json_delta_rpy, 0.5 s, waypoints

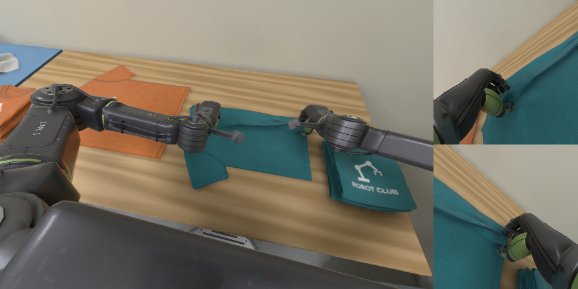R 525 -188 28, 24 0 -97, 97 5 24, 30, tips 15 24 124, 21 69 125, 4 69 125, -13 70 122, -27 72 109. L 470 111 36, 36 1 -93, -93 -4 -36, 31, tips 15 -24 124, 21 -70 125, 4 -70 125, -13 -70 122, -28 -71 109. Base. Head 13 57. Camera 91 16 492, 53 13 -84, 23 -97 0

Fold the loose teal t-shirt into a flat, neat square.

{"right": {"position": {"x": 1.3, "y": 2.3, "z": -2.2}, "rotation": {"roll": -0.1, "pitch": 12.6, "yaw": 0.0}, "thumb": {"thumb_x": -0.1, "thumb_y": 0.1, "thumb_z": -0.2}, "index": {"index_x": 0.0, "index_y": -0.1, "index_z": 0.0}, "middle": {"middle_x": 0.0, "middle_y": -0.1, "middle_z": 0.0}, "ring": {"ring_x": 0.0, "ring_y": 0.1, "ring_z": 0.0}, "little": {"little_x": 0.1, "little_y": 0.1, "little_z": 0.0}}, "left": {"position": {"x": 0.3, "y": -4.0, "z": -2.7}, "rotation": {"roll": -0.6, "pitch": 18.6, "yaw": -0.4}, "thumb": {"thumb_x": 0.0, "thumb_y": -0.1, "thumb_z": 0.0}, "index": {"index_x": -0.3, "index_y": -0.4, "index_z": -0.6}, "middle": {"middle_x": -0.3, "middle_y": -0.5, "middle_z": -0.5}, "ring": {"ring_x": -0.2, "ring_y": -0.3, "ring_z": 0.1}, "little": {"little_x": -0.1, "little_y": 0.4, "little_z": -0.1}}}
